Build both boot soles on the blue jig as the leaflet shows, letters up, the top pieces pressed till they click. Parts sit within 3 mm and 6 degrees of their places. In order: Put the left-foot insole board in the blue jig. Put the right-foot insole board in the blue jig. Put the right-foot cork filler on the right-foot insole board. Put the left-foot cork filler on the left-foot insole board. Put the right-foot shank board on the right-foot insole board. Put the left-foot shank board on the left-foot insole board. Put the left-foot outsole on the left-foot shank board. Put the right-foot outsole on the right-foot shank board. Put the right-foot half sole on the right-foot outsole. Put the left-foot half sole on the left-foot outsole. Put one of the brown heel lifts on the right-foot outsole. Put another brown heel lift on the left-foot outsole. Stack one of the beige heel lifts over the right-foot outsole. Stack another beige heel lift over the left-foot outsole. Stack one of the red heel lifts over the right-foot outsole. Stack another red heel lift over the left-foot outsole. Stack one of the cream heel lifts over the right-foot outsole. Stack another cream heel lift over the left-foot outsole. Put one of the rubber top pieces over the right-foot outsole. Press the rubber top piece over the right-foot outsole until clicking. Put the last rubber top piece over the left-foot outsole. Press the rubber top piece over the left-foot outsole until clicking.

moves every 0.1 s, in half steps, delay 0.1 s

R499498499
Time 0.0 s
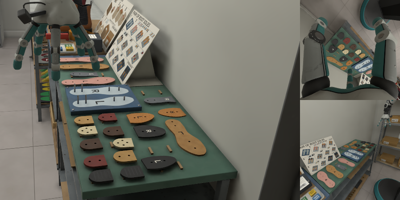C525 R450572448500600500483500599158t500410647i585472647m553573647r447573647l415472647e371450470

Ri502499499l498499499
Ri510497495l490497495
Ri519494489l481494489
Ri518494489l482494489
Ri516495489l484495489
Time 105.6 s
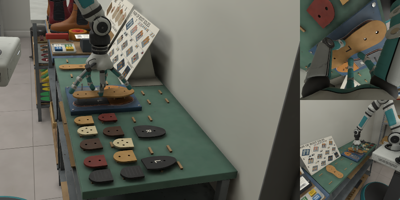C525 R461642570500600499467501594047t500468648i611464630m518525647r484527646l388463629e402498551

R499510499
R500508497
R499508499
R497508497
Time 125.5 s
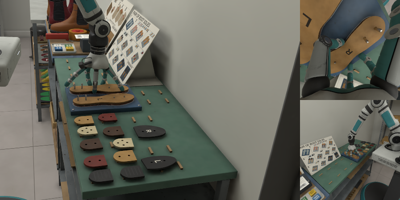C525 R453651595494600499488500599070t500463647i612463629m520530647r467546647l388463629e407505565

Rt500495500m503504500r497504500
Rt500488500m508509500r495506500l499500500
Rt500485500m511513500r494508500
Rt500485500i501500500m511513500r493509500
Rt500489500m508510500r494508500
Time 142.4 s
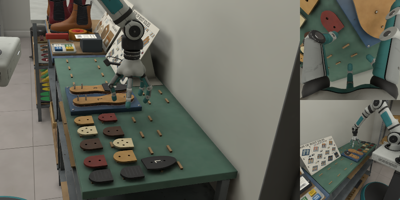C525 R493640549502600495596500529101t500442647i612464630m535548647r466548647l387463629e417507546

R537498399493500499500
R539498398493502499500
R539498398494502497500
R537500399494500497500
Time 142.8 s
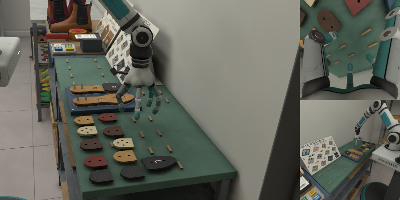C525 R501640527503600491596500528101t500442647i612464630m535548647r466548647l387463629e421510537

R537498399494500497500
R537498399
R537498399496500499500
R537502402494500497500
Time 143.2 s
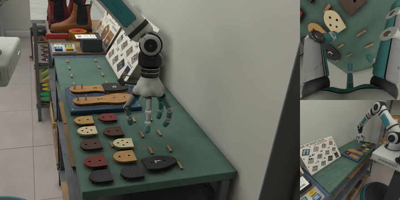C525 R508640508504599488596500528101t500442647i612464630m535548647r466548647l387463629e426516529

R534506408
R532512413496500499500
R526520430
R518526450497500497500
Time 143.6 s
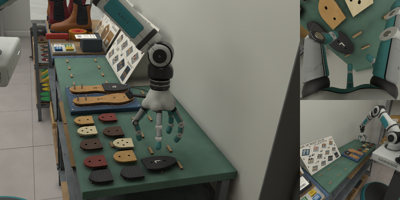C525 R516641488504599486596500528101t500442647i612464630m535548647r466548647l387463629e431523520

R508524472
R501520487
R500510497
hold
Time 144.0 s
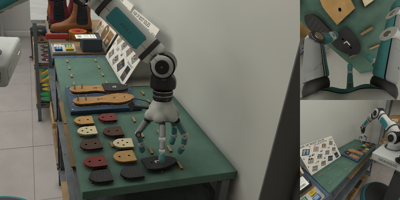C525 R519647481505599485596499528101t500442647i612464630m535548647r466548647l387463629e434529516

R499498501
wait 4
R497498503
hold
hold
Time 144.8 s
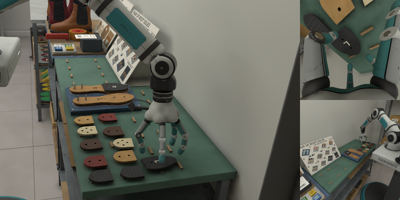C525 R519647481505599485596499528101t500442647i612464630m535548647r466548647l387463629e434529516

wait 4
R496504499500502500500
R493512496500504500500
R491520494500504500500
R491522492500504500500
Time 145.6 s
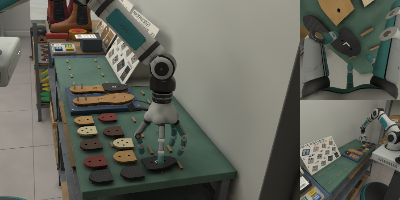C525 R518649481505599484596499527101t500442647i612464630m535548647r466548647l387463629e434530516

R494522492
R497520494
R499514499
R499508499
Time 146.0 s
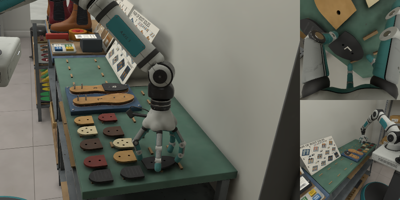C525 R517654479505599484597499525101t500442647i612464630m535548647r466548647l387463629e435533515

hold
hold
hold
Rt500514500i504499496m491489500r508489500l501500500
hold
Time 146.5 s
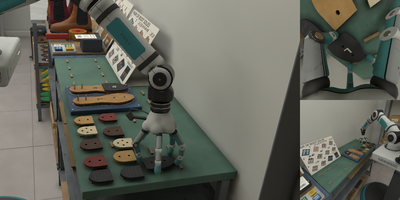C525 R517655479505599484597499525101t500442647i612464630m535548647r466548647l387463629e436533515

hold
Rt500507499m496494499r505492499
Rt500507499m495493499r506491499
Rt500508498m493491498r508488498
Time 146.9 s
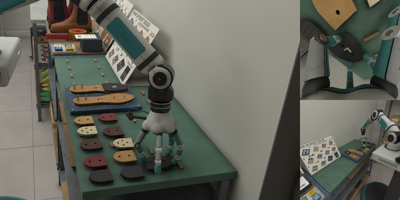C525 R517655479505599484597499525080t500453647i615463627m528539647r471539647l388463629e436533515

Rt500510498m492488498r510486498
Rt500512497m490487497r512484496
Rt500514496m488485496r514483494
hold
hold
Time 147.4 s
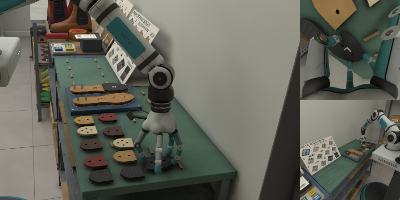C525 R518655479505599484597499525079t500452647i615463627m528538647r472538648l388463629e436533515

R497498500
R497496500
R497494500
R497490500
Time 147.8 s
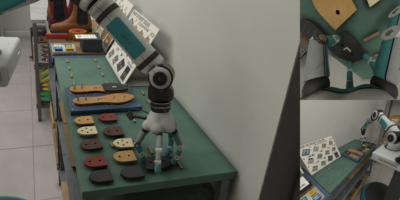C525 R517655479505599484597499525079t500451647i615463627m528537647r471537648l388463629e436533515

R499486501
R499484501
R497478503
R496470507
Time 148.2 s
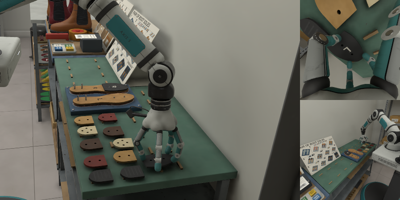C525 R517653479505599484597499525079t500451647i615463627m528537647r471537647l388463629e435532515

R490462521
R483458540503500500500
R474462564
R466470584504500501500
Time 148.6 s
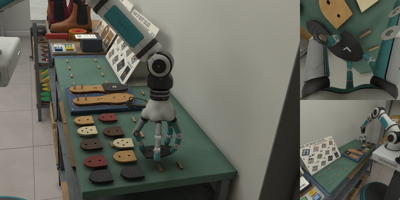C525 R516646483505599485597499525079t500451647i615463627m528537647r471537647l388463629e432526518

R461482597
R461490599504500501500
R460494601506500503500
R460496601506502503500
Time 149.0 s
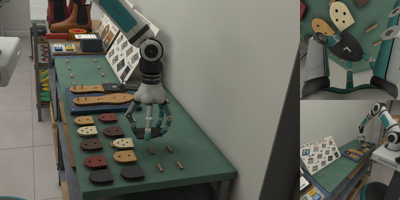C525 R509642503505599487597499525078t500451647i615463627m528537647r471537647l388463629e427517526

R460498601506500503500
R460498601507500501500
R460498601507500501500
R459498599507500504500
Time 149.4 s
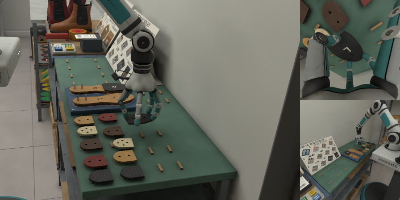C525 R500641525503600491597499525078t500451647i615463627m528537647r471537647l388463629e422511535

R460498601507500504500
R461498599507500501500
R460498601507500501500
R460498598
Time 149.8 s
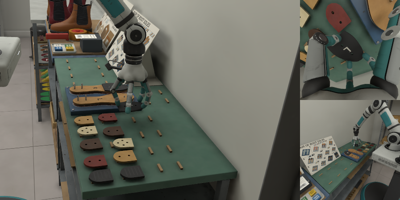C525 R492641547501600495597500524078t500451647i615463627m528537647r471537647l388463629e418508544

R461498594504500501500
R463500587506500503500
R471500572
R477504555504500501500
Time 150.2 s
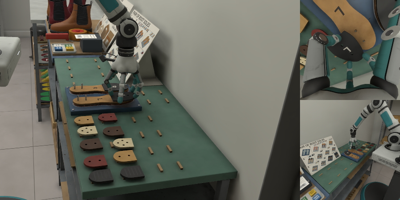C525 R484641568500600498597500524078t500451647i615463627m528537647r471537647l388463629e415506552

R485508536
R490512518
R496508507
hold
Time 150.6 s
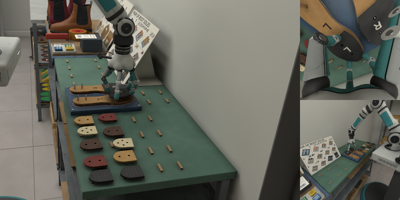C525 R481643577500600500597500524078t500451647i615463627m528537647r471537647l388463629e414507556

hold
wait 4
R500498494
hold
R499498496
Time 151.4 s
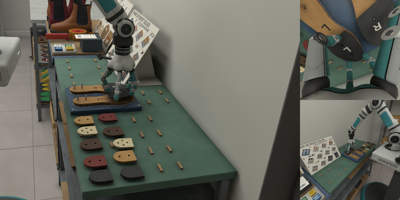C525 R481644577500600500597500524078t500451647i615463627m528537647r471537647l388463629e415507556

hold
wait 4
R499500499
R500504497
R500508497501498499500
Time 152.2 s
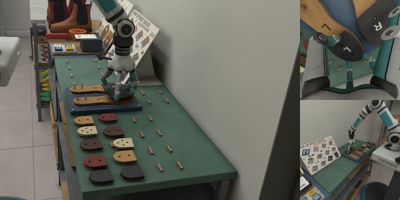C525 R481644577500600500597500524078t500451647i615463627m528537647r471537647l388463629e415507556

R500510497
R499508499
R499506499
R499506499
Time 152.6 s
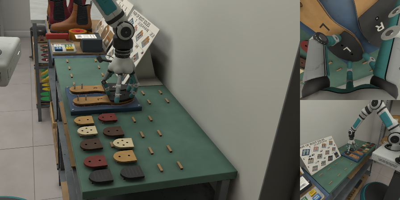C525 R481646577500600500597500525078t500451647i615463627m528537647r471537647l388463629e416508556

R499504499
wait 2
Rt500504499i503499497m498500499r502500499
Rt500502500i500500499m499500500r501500500
Rt500499500i500500501m500499500r500499500
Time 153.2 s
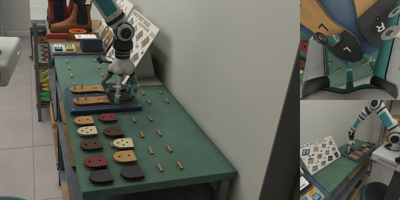C525 R481647577500600500597500525079t500451647i615463627m528537647r471537647l388463629e416509556

Ri499500501m501500500r499500500
Rt500498500m501501500r499501500
Rt500498500i500500501m502503500r498503500
Rt500496500i498501502m503505500r498505500l499500500
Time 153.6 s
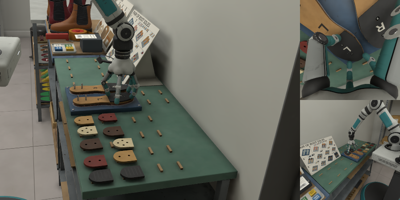C525 R482647577500600500597500525080t500450647i616462626m529537647r471537647l388463629e416509556

Rt500498499m502504499r499504499
hold
hold
Rm500501500
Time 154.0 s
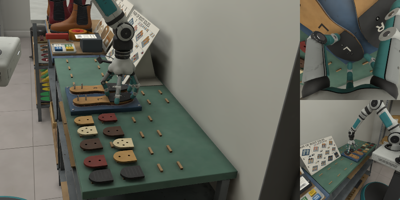C525 R481647577500600500597500525088t500448646i611464631m531541647r469541647l387463629e416509556

Ri503499497
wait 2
R499494496
R499486496i502499498
R497476494
R494470480500504500500
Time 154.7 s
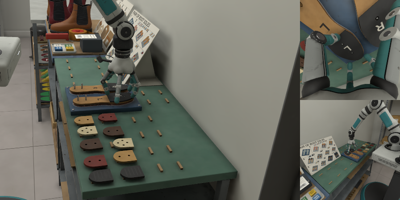C525 R481646577500600500597500525088t500448646i612464630m531542647r469542646l387463629e416508556

R491468458500508500500i500500499
R487474431500512500500
R482484410500516500500
R478492397500522500500i503499497
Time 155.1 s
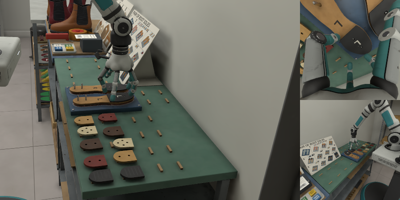C525 R479640566500600500598499519088t500448646i610464632m531542647r469542646l387463629e411504551

R478496391500526500500i504499496
R478498389499528501500i504499496
R478498389499530501500i504499496
R476500390499532501500
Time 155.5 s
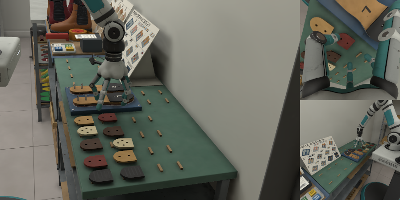C525 R475640543500600501600500499088t500448646i610464632m531542647r469542646l387463629e408501542

R476498390499532499500
R476498390499530499500
R476498390497528500500
R476502393499526501500
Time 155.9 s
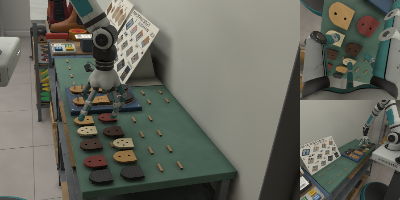C525 R470640520501600501597500476088t500448646i611464631m531542647r469542646l387463629e405499532

R479506398499524501500
R481514414499518501500
R485520432499512499500
R490524456499508499500
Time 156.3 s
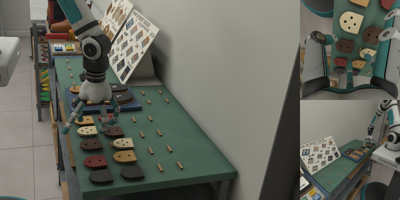C525 R465642500500600501592501462088t500448646i611464631m531542647r469542646l387463629e405500524

R494522477499506501500
R497516492
hold
hold
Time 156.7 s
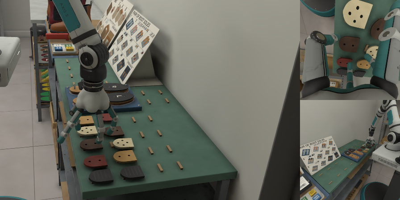C525 R464646495499600500591501458088t500448646i611464631m531542647r469542646l387463629e407503520

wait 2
R499498501
hold
R497498503
R497498503
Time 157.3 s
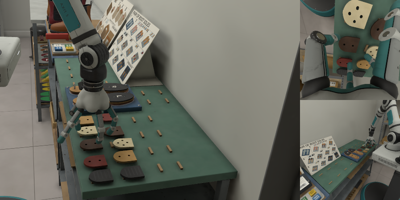C525 R464646496499600500591501458088t500448646i611464631m531542647r469542646l387463629e408503520

hold
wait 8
R496506499t500503501i502499498m498497500r502498500
R496514499t500506501m495495500r503496500
R496522499t500510500m497496500
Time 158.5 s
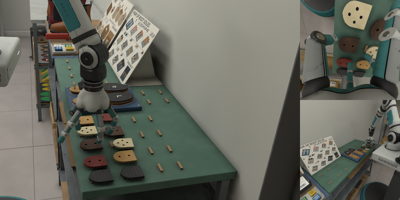C525 R464647496499600500591501458088t500448646i611464631m531542647r469542646l387463629e408503520

R496526499t500505500m497496500r503496500
R497526500t500505500m497496500r503496500
R497520500i501500499m497496500r503496500
R497514500t500504499m498497499r502498499
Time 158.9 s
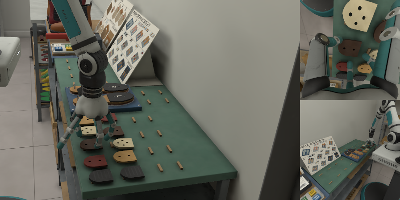C525 R464652496499600500591501458074t500456647i612464630m527537647r473537647l387463629e411506518

R497508500t500512496i498500501m494492497r506492497l504501504
Rt500499500i502499498m499499500r501499500l499500500
Rt500497501i503499497
Ri503499497
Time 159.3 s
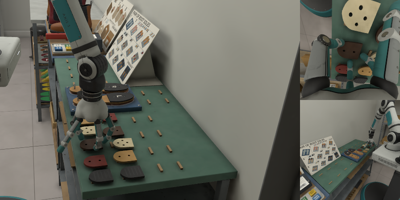C525 R464655496499600500591501458059t500464645i609464633m522531645r477531645l389464631e412507518

Ri502499498
Rt500511500i505499495m493490500r506491500l497499496
Rt500513500
Ri504499496r506492500l496499496
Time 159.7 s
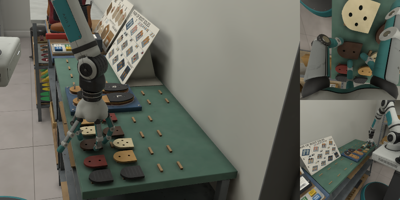C525 R464655496499600500591501458058t500463647i612463630m522530647r478531647l388464630e412507518

Rt500507500i503499497m496494500r504495500l495498495
Rt500508499m494493499r505494500
Rt500511498m492491498r507492499l498499498
Rt500514496i500500499m491488496r509490497
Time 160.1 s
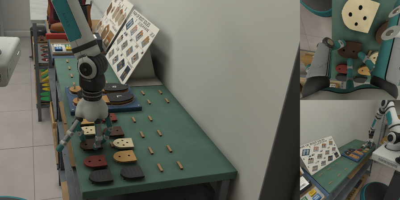C525 R464654496500600500591500458048t500468648i615463627m519526648r480527648l384462626e412507518

R497504500t500516494m489487493r510489495
Rt500518491i498500501m488486491r512487492
Rt500520488i497501502m488487492r511488492
hold
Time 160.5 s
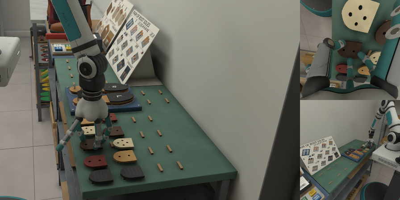C525 R464654496500600500591500458048t500469648i613463628m519525648r480527648l384462626e412506518

hold
hold
R499502499500500500500
R499498499
R500496500
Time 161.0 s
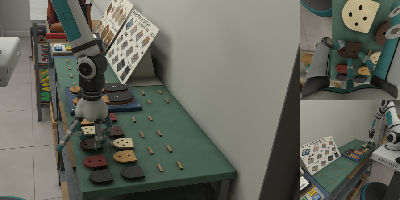C525 R464654496500600500591500458049t500469647i611464630m519526648r480528648l384462626e412506518

R499494501
R497488500
R497484500
R497478500
